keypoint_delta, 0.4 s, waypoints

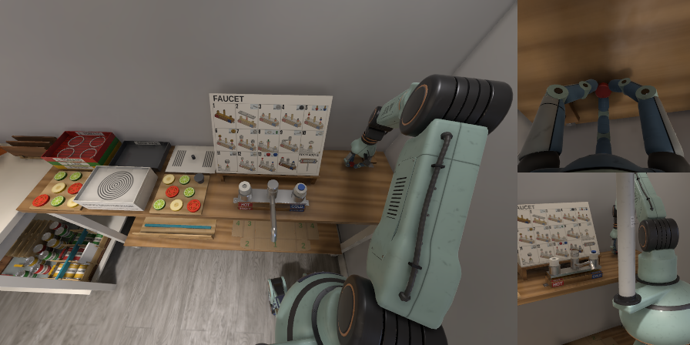R 431 660 504, -1 100 0, -73 0 68, 20, tips 0 -19 146, 15 8 146, -16 9 146. Base. Camera 689, 0 82 57, 100 0 0

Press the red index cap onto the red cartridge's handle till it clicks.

R494492495489500510511501490t500505498i492496496m508496496 B500500500
